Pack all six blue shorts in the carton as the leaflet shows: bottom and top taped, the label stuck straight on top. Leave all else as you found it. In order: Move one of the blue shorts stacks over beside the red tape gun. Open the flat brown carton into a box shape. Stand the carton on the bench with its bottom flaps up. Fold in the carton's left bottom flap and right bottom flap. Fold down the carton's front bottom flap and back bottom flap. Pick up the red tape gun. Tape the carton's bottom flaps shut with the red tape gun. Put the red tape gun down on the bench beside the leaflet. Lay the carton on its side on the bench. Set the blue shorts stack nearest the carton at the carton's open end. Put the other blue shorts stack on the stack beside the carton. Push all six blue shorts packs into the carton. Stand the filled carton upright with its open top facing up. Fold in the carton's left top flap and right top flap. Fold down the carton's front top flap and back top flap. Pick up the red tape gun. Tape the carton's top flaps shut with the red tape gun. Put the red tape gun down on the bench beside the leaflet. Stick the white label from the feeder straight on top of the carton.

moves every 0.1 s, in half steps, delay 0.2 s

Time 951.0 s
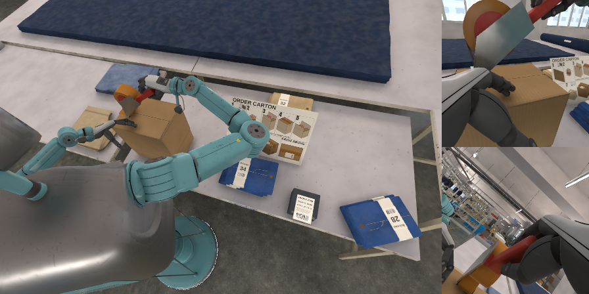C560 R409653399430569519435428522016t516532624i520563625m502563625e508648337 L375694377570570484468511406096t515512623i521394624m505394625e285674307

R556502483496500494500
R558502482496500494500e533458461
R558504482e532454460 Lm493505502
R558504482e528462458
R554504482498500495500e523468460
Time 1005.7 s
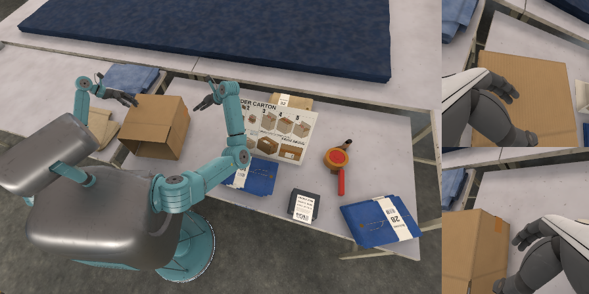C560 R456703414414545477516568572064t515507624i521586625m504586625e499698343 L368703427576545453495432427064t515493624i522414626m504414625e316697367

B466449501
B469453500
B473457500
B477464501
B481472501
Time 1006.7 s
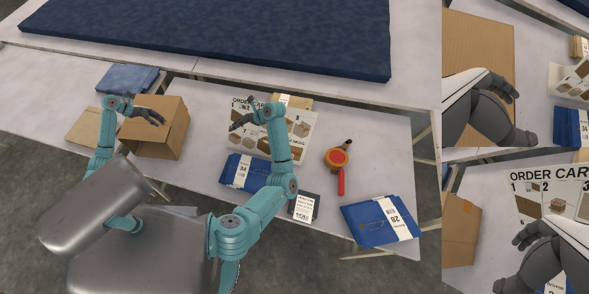C560 R492703387414545477516568572064t515507624i521586625m504586625e535698316 L404703400576545453495432427064t515493624i522414626m504414625e352697340

hold
hold
hold
hold
R501498498503500499500 L518500496502502501500
R504496496505500498500 L541500490505504503500
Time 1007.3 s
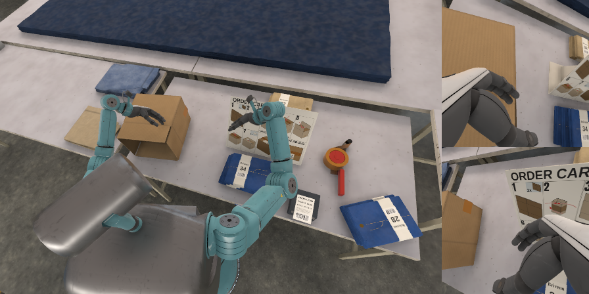C560 R491703388414545476516568572064t515507624i521586625m504586625e535698316 L403703400576545453495432427064t515493624i522414626m504414625e352697341

R513510488513500497500 L573510479513508509500
R520528479519498494500 L601522468521510515500
R531548469523500489500 L616536458529514519500e530524490
R542560461527502487500 L618544452533518519500e519514494
R552570450527504482500 L615554451534520522500e514506498
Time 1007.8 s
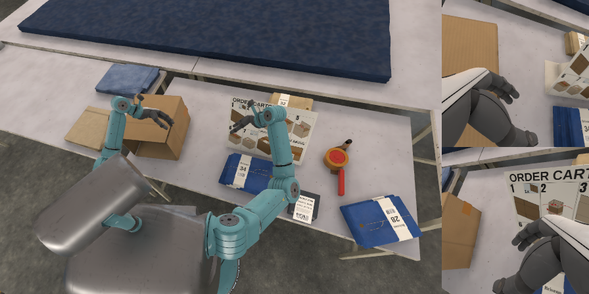C560 R494707385416550481518559579064t515507624i521586625m504586625e539702307 L421706395569557454495441420064t515493624i522414626m504414625e359701339

R563574442526504475500 L609560448534520522500e521502502
R571576435524504470500 L602562449534518522500e533510497
R577572427522506466500 L592562450535518520500e547516492
R581568420517506462500 L585562451533518519500e550518490
R583562416512504459500e510490384 L575562455530516520500
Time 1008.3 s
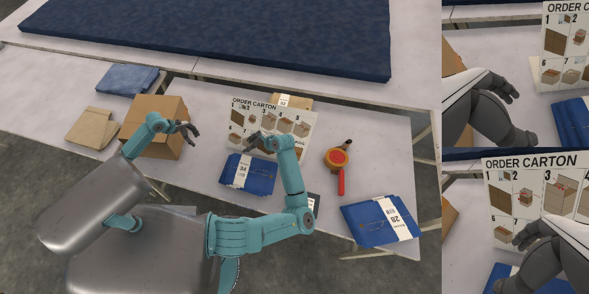C560 R509724373427568497530536589064t515507624i521586625m504586625e547707284 L447721383549579464490464407064t515493624i522414626m504414625e364703339

R582556414508502457500 L565564457529516519500
R581552411506502454500 L555564458529516517500
R577548414503500454500 L541562463528514516500
R570546419499500457500 L525560468524512514500
R550540440498500468500 L506548479517510511500
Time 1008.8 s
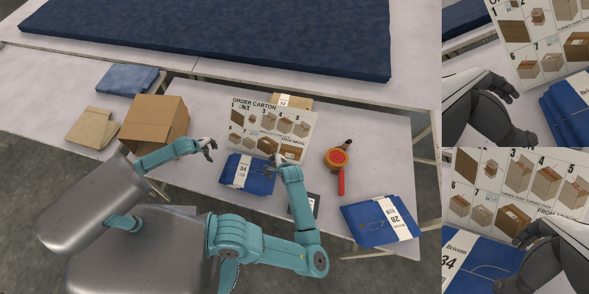C560 R532740351458590509542510590064t515507624i521586625m504586625e549705252 L465738372529594483479489403064t515493624i522414626m504414625e377707335

R530530464498498481500 L494534486508506506500
R514516485497498492500 L491516495504502502500
L496506498
R500502500
hold
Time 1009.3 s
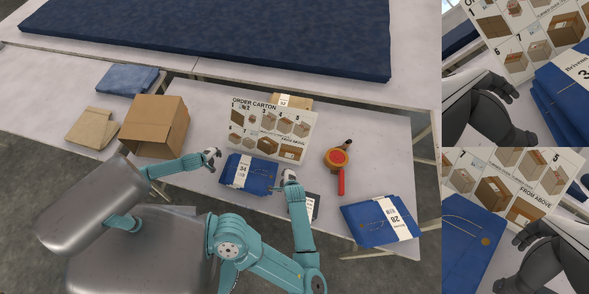C560 R545749338481598509542500591064t515507624i521586625m504586625e544704238 L467749367521598494472500404064t515493624i522414626m504414625e378711332

hold
hold
hold
R497500501
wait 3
R500510500 L500510500
R499522502 L500522500
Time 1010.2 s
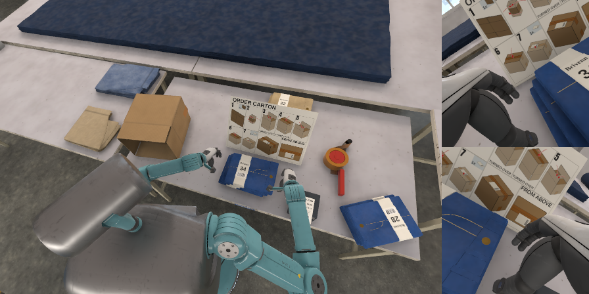C560 R544749338481598508542500591064t515507624i521586625m504586625e544704238 L467749367521598494472500404064t515493624i522414626m504414625e378711332

R497540501 L503540499
R495552502 L505552498
R496558500 L506558496e506512488
R495556502 L506556496
R492544503 L505544498
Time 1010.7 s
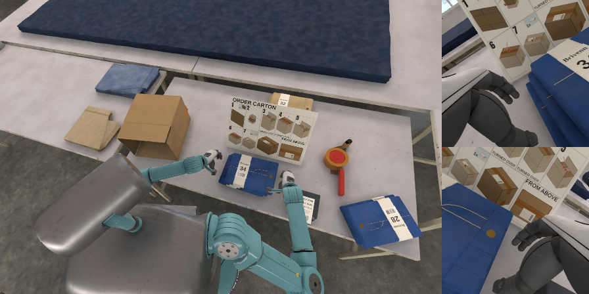C560 R544759338481598508542501591064t515507624i521586625m504586625e541708239 L468759367521598494472500404064t515493624i522414626m504414625e379714329

R487532504 L504532497
R481518506 L505518498
R478510509 L505510498
R475504510 L505504498e506494505
R472500511 L505502498e504490509
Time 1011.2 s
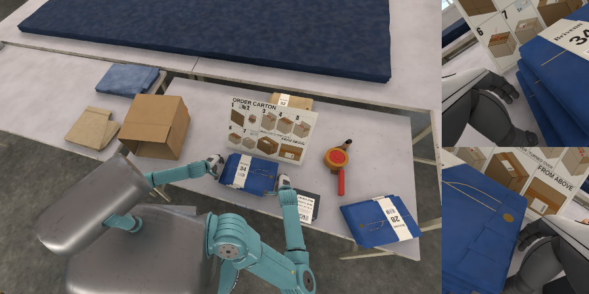C560 R540768339481598508542500591064t515507624i521586625m504586625e537713241 L469768366521598494472500404064t515493624i522414626m504414625e381716326

R470500511 L505500498e505488512
R471500512 L506498496e506490510
R472500511 L508500497e507490508
R472500511t502500500 L511500496e510490507
R475500510 L514498494i500499500e514490507
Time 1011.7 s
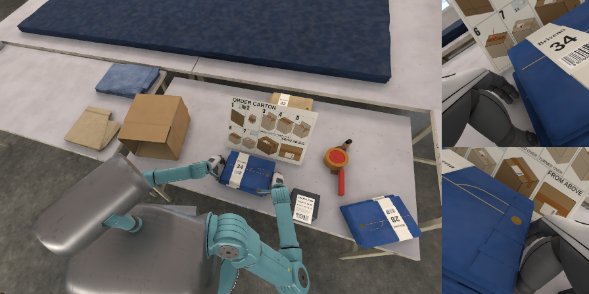C560 R533768342481598508542500591064t514507624i521586625m504586625e534716243 L470768365520598494472500404064t514492624i521414626m504414625e382713329

R478500509t503501500 L520498492e517490506
R476500508502500501500 L523498489500502500500t504500500
R473498509t507501500 L527496487t506500500
R470492510t509500501i504500501 L530492486t508500501
R470486510t511500501i505500501 L531484484t509500501
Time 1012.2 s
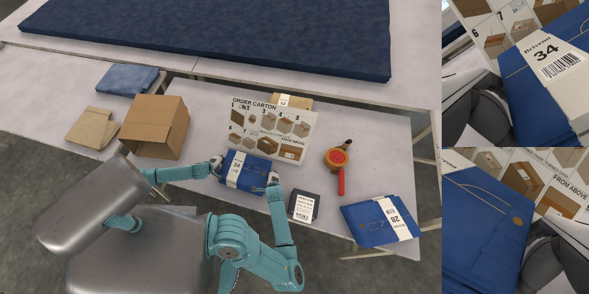C560 R530768343482598509543500590063t509508624i518586625m504586625e532719244 L472768365519598495473500404064t510493624i519414625m504414625e384711330

R473474509t512499501i506499501 L529472483t511501501
R476466508t513499501i507498501 L529460483t513501501
R477468506t514499501 L529462483t514502501i505500500
R478478504t515499500i507497500 L529472483t515502500
Rt515499500 L526480484t516502500i506500500
